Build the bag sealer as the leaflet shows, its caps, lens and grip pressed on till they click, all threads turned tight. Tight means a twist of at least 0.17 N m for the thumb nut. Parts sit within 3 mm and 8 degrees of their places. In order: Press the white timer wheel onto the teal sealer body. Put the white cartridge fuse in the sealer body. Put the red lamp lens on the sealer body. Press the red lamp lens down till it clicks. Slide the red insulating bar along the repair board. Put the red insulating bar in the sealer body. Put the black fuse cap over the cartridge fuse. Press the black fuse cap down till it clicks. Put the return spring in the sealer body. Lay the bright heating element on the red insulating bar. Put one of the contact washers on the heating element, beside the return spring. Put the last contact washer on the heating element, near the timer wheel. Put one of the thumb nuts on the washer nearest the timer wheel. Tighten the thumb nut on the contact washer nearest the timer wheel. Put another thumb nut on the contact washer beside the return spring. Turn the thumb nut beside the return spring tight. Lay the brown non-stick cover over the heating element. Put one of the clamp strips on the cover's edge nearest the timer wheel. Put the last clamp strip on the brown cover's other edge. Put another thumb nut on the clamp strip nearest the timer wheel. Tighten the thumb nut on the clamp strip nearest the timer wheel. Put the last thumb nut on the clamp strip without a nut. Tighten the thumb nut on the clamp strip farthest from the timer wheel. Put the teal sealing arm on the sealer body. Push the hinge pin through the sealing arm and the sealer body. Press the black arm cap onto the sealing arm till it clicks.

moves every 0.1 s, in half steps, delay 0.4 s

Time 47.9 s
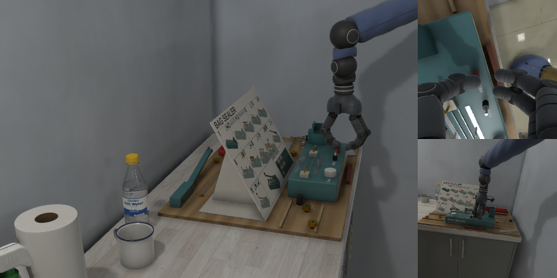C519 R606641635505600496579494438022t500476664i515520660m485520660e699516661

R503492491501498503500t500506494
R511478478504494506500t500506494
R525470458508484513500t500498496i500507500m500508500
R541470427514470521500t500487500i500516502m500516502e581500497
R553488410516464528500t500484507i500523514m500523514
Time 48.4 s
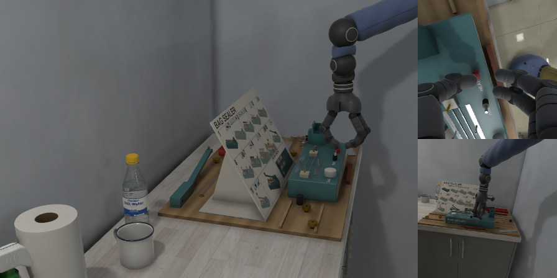C519 R606640635506600496578493438026t500472665i515520660m485520660e699515661

R552518412515464530500t500475517i500521515m500521515
R540550431511472525500
R521572461504484512500t500487509i500510506m500510506e534548499
R508574484501494504500e510536501
R500558494
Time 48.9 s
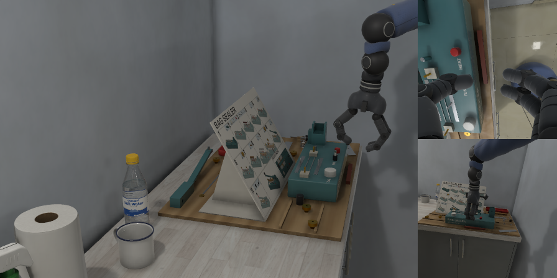C519 R615636619487599506590515458053t500463664i515539669m485539669e714516660

R501534496
R503512497
R503500499
hold
hold
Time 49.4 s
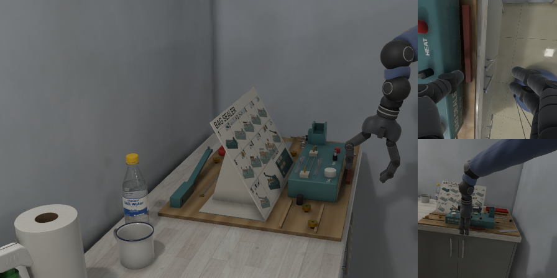C519 R619652612478597508592524469084t500446677i515553678m485552678e721526660

hold
hold
hold
hold
hold
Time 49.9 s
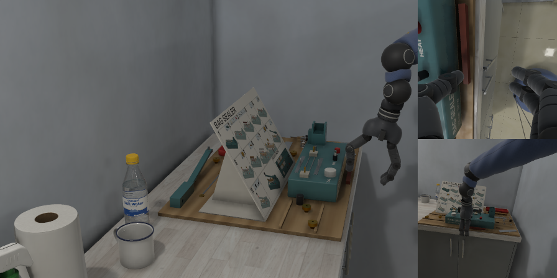C519 R619653612477597508592524469084t500446677i515553678m485553678e721527660

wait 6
R501508496
R499520496e509522497
R499524497e512532496
R501518498e513528498
R501508496e511514499
R500502494e506506500
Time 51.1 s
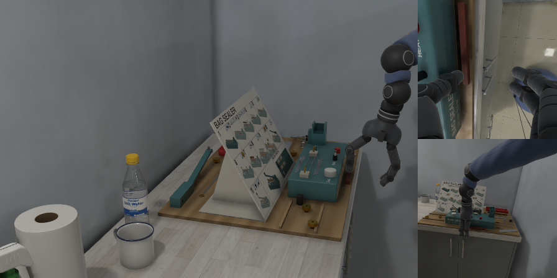C519 R619655612477597508592524469084t500446677i515553678m485553678e721528660

R493500477e489502501
R486498460e465502505
R482498448t500501500e445500507
R481500443e441504506
R481498441e439504505
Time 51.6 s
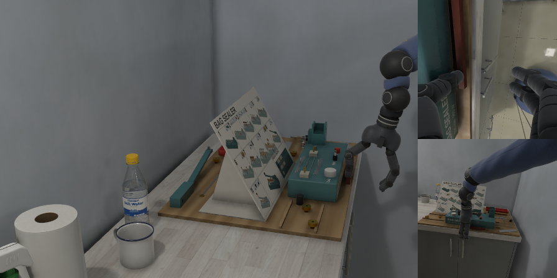C519 R619659611477597508592525468085t500445676i515553678m485552678e721533660

R482498439e433504505
R481500441e430504502
R481498441e429504498
R480498441e425502496
R480498441t500502500e424502494
